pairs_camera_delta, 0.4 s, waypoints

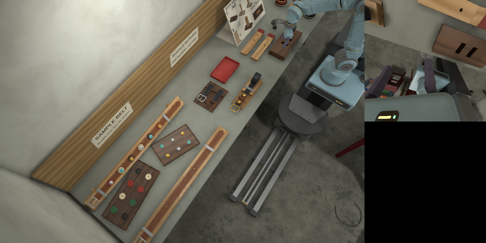R 636 -530 1573, -5 51 86, 12 -85 51, 72. Base. Camera 1419, -5 -44 -89

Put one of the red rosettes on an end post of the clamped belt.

position x=+0 y=+0 z=+0 rotation rx=+0.0 ry=+0.1 rz=+0.0 | base forward=+92 left=+7 turn_left=-3.4
